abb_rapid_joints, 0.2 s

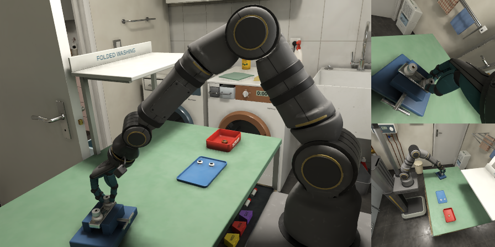R joints 3 25 15 111 -31 10 27, 535 102 80, -2 0 -100, 98 18 -2, 12, tips 12 28 104, 20 52 105, 6 52 106. Torso joints 581. Base. Camera 35 534 512, 48 -80 -36, -87 -49 -6
MoveAbsJ [3.1,25.3,15.3,110.6,-31.2,10.2,27.4], vmax, fine, tool0;
g_MoveTo 11.7;
Set_thumb [11.8,27.8,104.2];
Set_index [20.0,51.7,105.3];
Set_middle [6.0,52.4,105.6];
Set_torso [580.9];
Set_base [0.0,0.0,0.0];

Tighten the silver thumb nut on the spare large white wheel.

MoveAbsJ [-27.4,25.7,-11.7,108.9,-45.5,20.1,73.6], vmax, fine, tool0;
g_MoveTo 0.0;
Set_thumb [12.9,37.2,101.5];
Set_index [19.1,47.2,104.1];
Set_middle [5.4,44.8,103.1];
Set_base [-0.1,0.0,0.0];
